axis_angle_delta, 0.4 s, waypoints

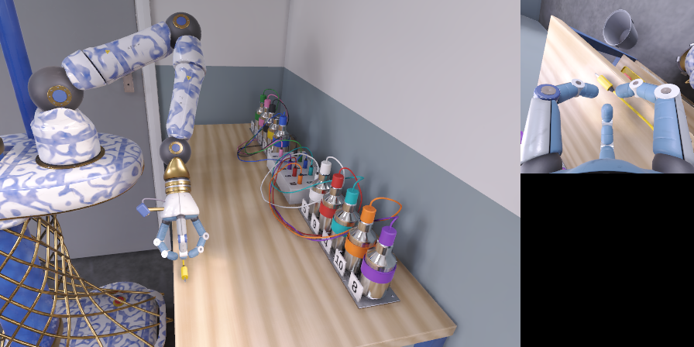R 323 -286 28, 0 -63 -77, -1 77 -63, 28, tips 0 -22 133, 19 11 133, -19 11 133. Base. Camera 319 -874 559, 25 85 -47, 97 -25 6

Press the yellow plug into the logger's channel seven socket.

position: -0.1 -1.1 -1.8; rotation: 0.10 -0.35 -0.93 0.4; gripper: 2.5; thumb: 0.0 0.4 0.0; index: -0.3 -0.1 0.0; middle: 0.3 -0.1 0.0
base: 0.0 0.1 0.0
